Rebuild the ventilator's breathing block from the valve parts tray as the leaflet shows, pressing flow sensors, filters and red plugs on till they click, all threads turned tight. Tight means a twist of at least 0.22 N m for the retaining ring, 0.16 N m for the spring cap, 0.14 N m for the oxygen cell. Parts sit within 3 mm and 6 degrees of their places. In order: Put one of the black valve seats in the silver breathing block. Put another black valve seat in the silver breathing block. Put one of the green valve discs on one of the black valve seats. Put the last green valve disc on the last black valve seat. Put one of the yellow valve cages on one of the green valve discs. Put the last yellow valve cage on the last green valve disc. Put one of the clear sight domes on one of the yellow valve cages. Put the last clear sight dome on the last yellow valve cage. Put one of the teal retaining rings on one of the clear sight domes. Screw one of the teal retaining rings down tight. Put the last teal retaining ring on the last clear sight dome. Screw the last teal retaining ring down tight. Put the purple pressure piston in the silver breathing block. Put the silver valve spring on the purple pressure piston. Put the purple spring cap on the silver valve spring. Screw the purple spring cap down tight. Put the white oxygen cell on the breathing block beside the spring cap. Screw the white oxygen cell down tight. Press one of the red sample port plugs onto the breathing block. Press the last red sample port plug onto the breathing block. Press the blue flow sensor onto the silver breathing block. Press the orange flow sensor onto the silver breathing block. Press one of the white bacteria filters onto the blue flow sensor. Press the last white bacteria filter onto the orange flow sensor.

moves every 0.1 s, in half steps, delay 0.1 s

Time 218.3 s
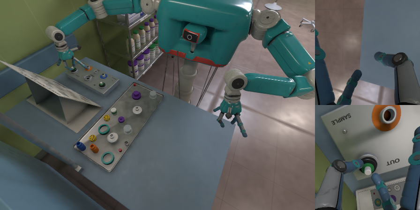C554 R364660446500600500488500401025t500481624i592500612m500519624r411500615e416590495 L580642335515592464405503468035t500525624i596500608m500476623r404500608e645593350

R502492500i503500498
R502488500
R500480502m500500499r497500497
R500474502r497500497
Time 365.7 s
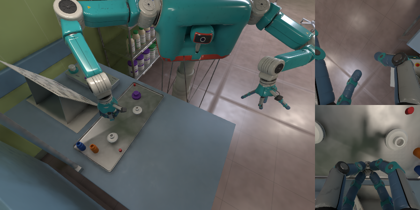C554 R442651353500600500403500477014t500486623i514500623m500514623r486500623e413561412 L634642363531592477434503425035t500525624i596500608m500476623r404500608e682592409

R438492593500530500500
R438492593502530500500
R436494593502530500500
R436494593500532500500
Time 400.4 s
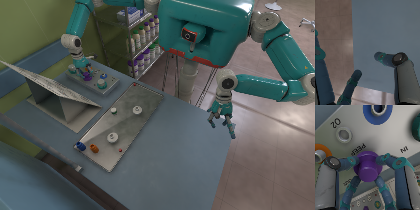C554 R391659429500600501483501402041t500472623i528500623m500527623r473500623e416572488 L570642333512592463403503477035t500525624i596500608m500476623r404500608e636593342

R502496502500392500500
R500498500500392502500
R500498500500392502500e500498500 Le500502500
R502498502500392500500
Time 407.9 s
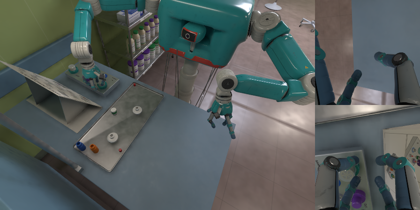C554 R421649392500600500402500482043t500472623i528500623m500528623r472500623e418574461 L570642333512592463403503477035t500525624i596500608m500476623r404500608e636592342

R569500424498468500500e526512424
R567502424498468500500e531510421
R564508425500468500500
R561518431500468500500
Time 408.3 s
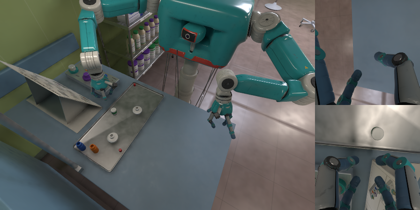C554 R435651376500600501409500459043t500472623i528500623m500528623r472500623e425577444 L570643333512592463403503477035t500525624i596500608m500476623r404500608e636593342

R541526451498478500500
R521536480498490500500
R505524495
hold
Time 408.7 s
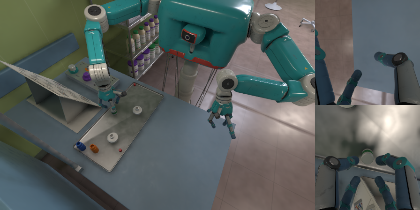C554 R441657368500600500414500450043t500472623i528500623m500528623r472500623e429582437 L570642333512592463403503477035t500525624i596500608m500476623r404500608e636593342

hold
R502498502
R502502502
R502524502
R502548502
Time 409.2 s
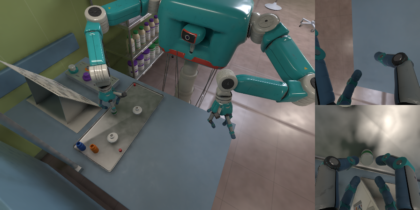C554 R441658368500600500414500450043t500472623i528500623m500528623r472500623e430583437 L570642333512592463403503477035t500525624i596500608m500476623r404500608e636593342

R502554502
R499544504
R500524502500498502500
R500506502
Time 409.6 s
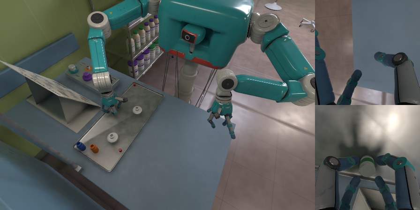C554 R441669369500600500414500450043t500472623i528500623m500528623r472500623e431589436 L570642333512592463403503477035t500525624i596500608m500476623r404500608e636593342

hold
hold
Rt500503500i497500500m500496500r504500500
Rt500504500i496500500m500495500r505500500
Rr505500500
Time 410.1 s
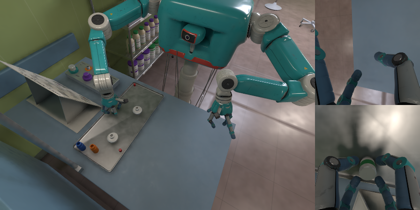C554 R441669369500600500414500449040t500473623i527500623m500527623r473500623e431589436 L570642333512592463403503477035t500525624i596500608m500476623r404500608e636593342

Rt500504500i496500500m500495500r505500500
Rt500504500i496500500m500495500r505500500
Ri496500500m500495500r505500500
Rt500504500i496500500m500495500r505500500
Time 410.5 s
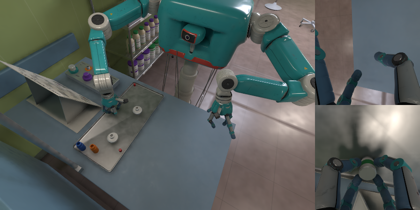C554 R441669369500600500414500449029t500478623i522500623m500521623r479500623e431589436 L570642333512592463403503477035t500525624i596500608m500476623r404500608e636593342

Rt500504501i496500501m500495500r505500500
Rt500502501i500500501m500499500r501500500
Rt500507497i489500495m500488494r513500494
Rt500515491i477500486m500476486r524500485
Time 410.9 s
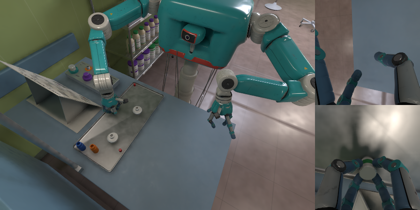C554 R441669369500600500414499449026t500480624i521500624m500519624r481500624e431589436 L570642333512592463403503477035t500525624i596500608m500476623r404500608e636593342

Rt500521486i469500479m500469478r532500478
R502492502i471500481m500470480r530500479
R502466502t500519488r530500480
R501434504t500517491i475500485m500474484r526500484
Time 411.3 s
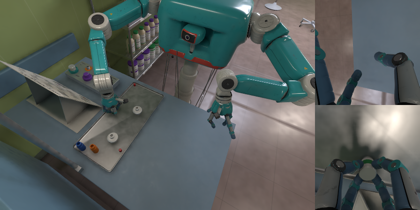C554 R441668369500600500414500449022t500482622i519500622m500517622r483500622e431588436 L570642333512592463403503477035t500525624i596500608m500476623r404500608e636593342

R499410516500492500500t500513493i480500489m500479488r521500488
R499404536500482500500e470440537
R494430570500474500500t500514493i478500488m500477487r523500487e461446561
R490460596500468500500t500515492i477500487m500476486r524500486
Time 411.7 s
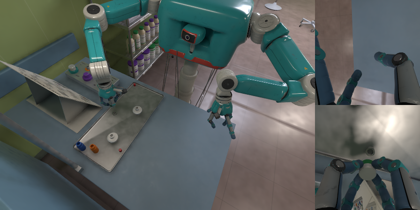C554 R440650374499600499419499441023t500481622i519500622m500517622r483500623e424576445 L570642333512592463403503477035t500525624i596500608m500476623r404500608e636593342

R486484609500466498500t500517490i474500484m500474483r527500483
R477494610500468498500t500519489i472500482m500471481r529500481
R470498608502468500500
R462498605502468500500
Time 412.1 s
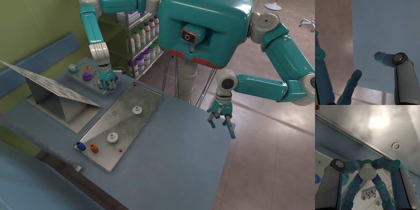C554 R436647397500600499436499423022t500482622i519500622m500517622r483500623e417571466 L570642333512592463403503477035t500525624i596500608m500476623r404500608e636593342

R454498603500468500500
R447498599500466500500
R440498594500466500500
R435498589500468500500
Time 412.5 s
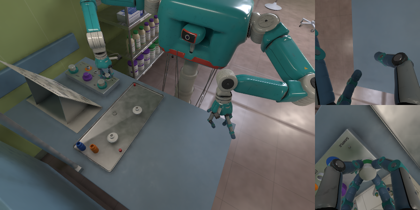C554 R426647419500600499457499410022t500482622i519500622m500517622r483500623e416566488 L570642333512592463403503477035t500525624i596500608m500476623r404500608e636593342

R428498583502468500500
R421500578502466500500
R416506571500466500500
R422516564500470502500
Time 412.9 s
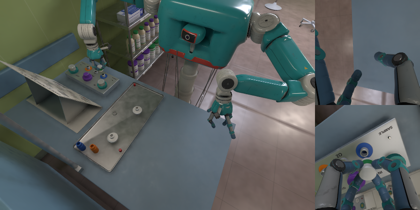C554 R409648437500600500480500402022t500482622i519500622m500517622r483500622e419562502 L570642333512592463403503477035t500525624i596500608m500476623r404500608e636593342

R446532544500478502500
R475542521500488500500
R493528507
hold
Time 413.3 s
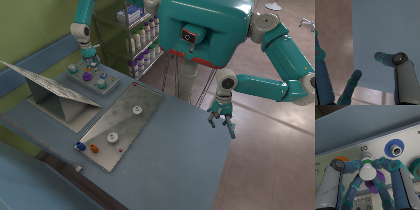C554 R400655445500600500494500400022t500482622i519500622m500517622r483500622e419563503 L570642333512592463403503477035t500525624i596500608m500476623r404500608e636593342

R500498500500500502500
hold
hold
hold
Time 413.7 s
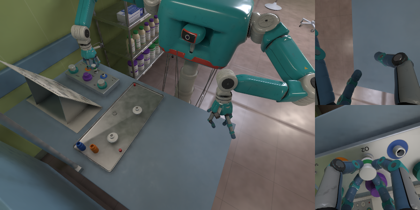C554 R400656444500600500494500400022t500482622i519500622m500517622r483500622e419563503 L570642333512592463403503477035t500525624i596500608m500476623r404500608e636593342

hold
R502496500
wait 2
R502498500
R500502500e499496494
R500506498
R500506498
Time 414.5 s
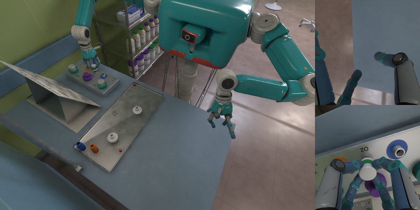C554 R400656444500600500494500400022t500482622i519500622m500517622r483500623e419563502 L570642333512592463403503477035t500525624i596500608m500476623r404500608e636593342

R502508502
R502506502
R500504500
R500502500
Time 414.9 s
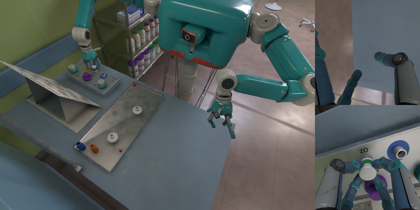C554 R400658444500600500494500400022t500482622i519500622m500517622r483500623e419564501 L570642333512592463403503477035t500525624i596500608m500476623r404500608e636593342

hold
R502500500
R502500500
hold
hold
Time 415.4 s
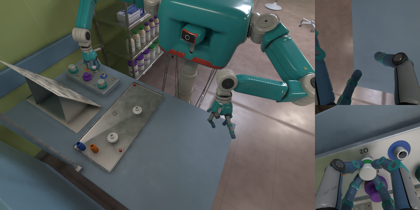C554 R400659444500600500494500400022t500482622i518500622m500517622r483500623e418564501 L570642333512592463403503477035t500525624i596500608m500476623r404500608e636593342

R502500500500540498500
R502500500500582498500
R502500500500598498500
R502500500500600500500
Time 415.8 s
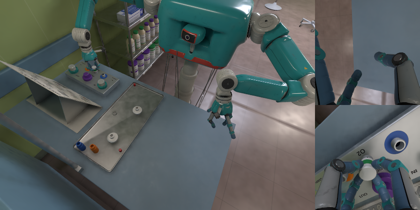C554 R400659444500600500449500414022t500482622i518500622m500517622r483500623e418565501 L570642333512592463403503477035t500525624i596500608m500476623r404500608e636593342

R502500500500600500500
R502500500498600498500
R502500500498600498500
R502500498500600498500
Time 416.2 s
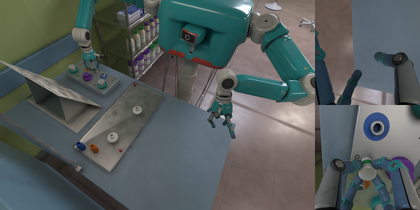C554 R400659444500600500404500471022t500482622i518500622m500517622r483500622e419565501 L570642333512592463403503477035t500525624i596500608m500476623r404500608e636593342

R500500498500598498500e499494494
R500500498500600498500
R500500498500600500500
R500500498500600500500
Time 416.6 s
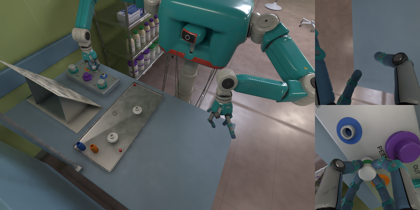C554 R400659444500600500410500543022t500482622i518500622m500517622r483500623e418564500 L570642333512592463403503477035t500525624i596500608m500476623r404500608e636593342

R500500498498600500500
R500502498498600498500t500515492i478500487m500478487r523500486
R500502498500600498500t500505498i492500497m500492497r509500497
R500500498500594498500t500499500i501500500m500501500r499500500
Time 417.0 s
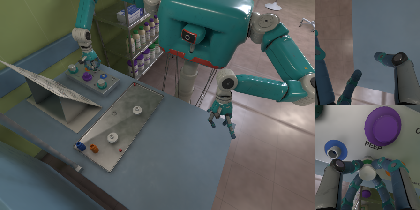C554 R400659444500600500462500593023t500481622i519500622m500518622r482500623e418564501 L570642333512592463403503477035t500525624i596500608m500476623r404500608e636593342

R498502498500560500500t500498500i502500500m500502500r498500500
R498502500500518500500t500497500i503500500m500503500r497500500
R500500500500462502500t500496500i504500500m500503500r497500500
R500498500498416502500t500497500i503500500
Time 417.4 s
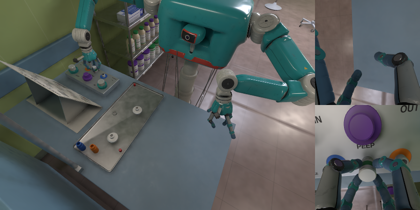C554 R400659444500600500476500597030t500478622i522500622m500522623r479500623e418565500 L570642333512592463403503477035t500525624i596500608m500476623r404500608e636593342

R500498502498396502500t500499500
R500498502500394502500e500494498
R502496500500392502500t500499501i501500501m500503500r497500500
R502496500500390502500t500498501i502500501
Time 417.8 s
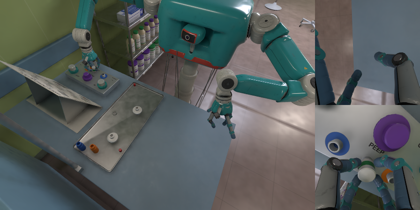C554 R400659444500600499414500551033t500477622i524500622m500523623r477500623e418564500 L570642333512592463403503477035t500525624i596500608m500476623r404500608e636593342

R502498502500392502500r497500500
R500498502500394500500t500498500m500502500
R500498502500392502500i501500500
R500498500500392502500t500499500i501500500
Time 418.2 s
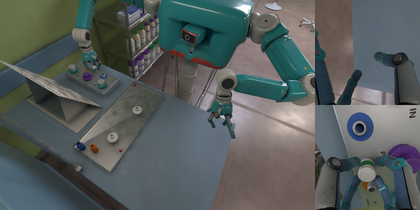C554 R400659444500600499404500473038t500474623i525500623m500526623r474500623e418565501 L570642333512592463403503477035t500525624i596500608m500476623r404500608e636593342

R502498502500392502500
R502498500500390502500
R500496500500392502500e499494494
R500498502500392502500
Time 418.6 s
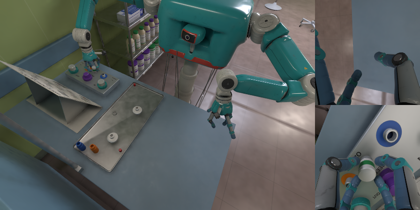C554 R400659444500600500453500412039t500474623i526500623m500526623r474500623e418565501 L570642333512592463403503477035t500525624i596500608m500476623r404500608e636593342

R500496500500392502500
R502498502502390502500
R502498502500390502500
R502498500500392500500
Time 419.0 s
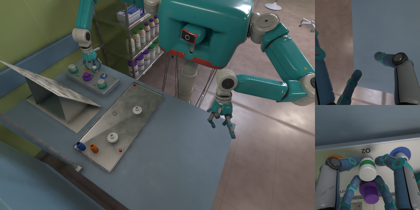C554 R400659444500600500532500405039t500474623i526500623m500526623r474500623e418565501 L570642333512592463403503477035t500525624i596500608m500476623r404500608e636593342

R500498502500394500500
R500498500500392502500
R500496502500392502500
R502496502500390502500
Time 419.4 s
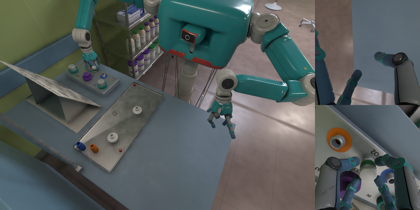C554 R400659444500600500590500456039t500474623i526500623m500526623r474500623e418565501 L570642333512592463403503477035t500525624i596500608m500476623r404500608e636593342

R502498502500390502500
R500498500500392502500e500494498
R500498500500392502500
R500496500500392502500t500504500i496500500m500496500r504500500
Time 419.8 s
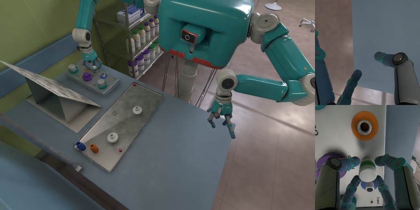C554 R400659444500600500594500535039t500474623i526500623m500526623r474500623e418565501 L570642333512592463403503477035t500525624i596500608m500476623r404500608e636593342

R502498502500392500500i495500500r505500500
R500498502500400500500t500505500m500496500r505500500
R502498502500436500500t500504500i495500500m500496500r505500500
Rt500504500i495500500m500496500r505500500
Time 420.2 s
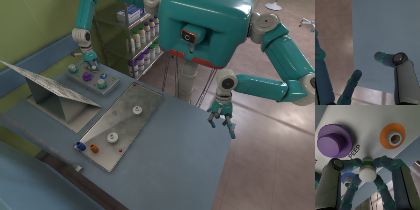C554 R400659444500600500551500586029t500479623i521500623m500522623r479500623e418565501 L570642333512592463403503477035t500525624i596500608m500476623r404500608e636593342

Rt500504500i495500500m500496500r506500500
R500498500498500500500t500501500i500500499m500495500r501500499
Rt500507496i488500494m500489495r513500494
Rt500515491i476500486m500478487r524500486
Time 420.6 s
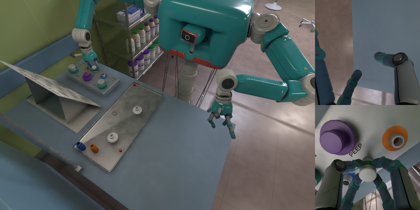C554 R400659444500600500550500587025t500481623i520500623m500520624r481500623e418565501 L570642333512592463403503477035t500525624i596500608m500476623r404500608e636593342

Rt500522487i468500479m500470479r532500478
R500496500t500520488i470500480m500471481r531500479
R500496500500524500500i470500481r530500480
R500496500500566500500
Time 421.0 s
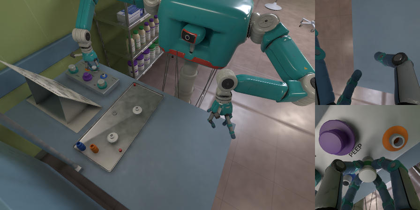C554 R400660444500600500556500583022t500483622i518500622m500518622r482500623e418565501 L570642333512592463403503477035t500525624i596500608m500476623r404500608e636593342

R500496500500596500500
R500496500500608500500
R500496500500608498500e499494494
R500496500500608498500
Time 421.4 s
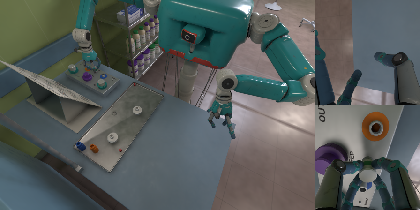C554 R400660444500600500598500522022t500483622i518500622m500518622r482500623e418565501 L570642333512592463403503477035t500525624i596500608m500476623r404500608e636593342

R500496500500608498500
R502496500500610498500
R502496500500608498500
R502496500500608498500
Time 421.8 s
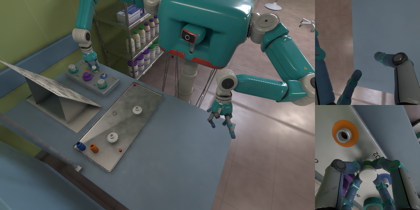C554 R400660444500600500584500445022t500483622i518500622m500518622r482500623e418565501 L570642333512592463403503477035t500525624i596500608m500476623r404500608e636593342

R500496500500610498500
R500496498500608498500
R500496498500608498500
R500496498500608500500
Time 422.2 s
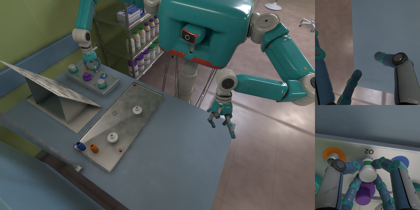C554 R400660444500600500518500402022t500483622i518500622m500518622r482500623e418565501 L570642333512592463403503477035t500525624i596500608m500476623r404500608e636593342

R500496498500608500500e500494498
R500496498500608498500
R500496498498608498500
R500496498498608500500
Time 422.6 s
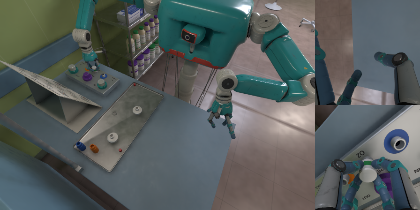C554 R400660444500600500441500419022t500483622i518500622m500518622r482500623e418565501 L570642333512592463403503477035t500525624i596500608m500476623r404500608e636593342

R500496498500608500500
R500496498500608498500
R498496500498608498500
R498496500498610500500e500494498
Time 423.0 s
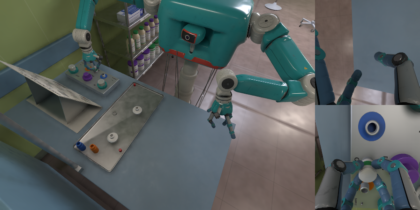C554 R400660444500600500401500486022t500483622i518500622m500518622r482500623e418565501 L570642333512592463403503477035t500525624i596500608m500476623r404500608e636593342

R500496500500608500500
R498496500500608500500
R498496500500608498500
R500496500500608500500
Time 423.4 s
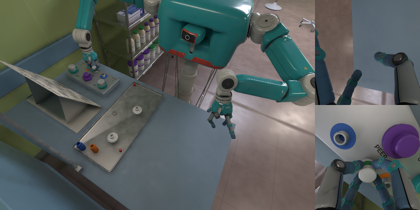C554 R400660444500600500421500562022t500483622i518500622m500518622r482500623e418565500 L570642333512592463403503477035t500525624i596500608m500476623r404500608e636593342

R500496500500608500500t500510495i484500492m500484492r517500492
R500496500498608500500t500499500i499500500m500499500r501500500
R500496500498586500500t500498500i501500500m500501500r499500500
R500496500500546500500t500498500i502500500m500502500r498500500
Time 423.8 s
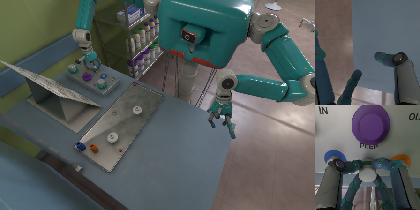C554 R400660444500600499484500599026t500481622i520500623m500520623r480500623e418565501 L570642333512592463403503477035t500525624i596500608m500476623r404500608e636593342

R500498500500490500500t500497499i503500499m500503499r497500499
R500498502500436500500t500495500i505500499m500504499r494500499e499496494
R502498502500402502500i505500500m500505500
R502496502500392502500t500497501m500503501r496500500
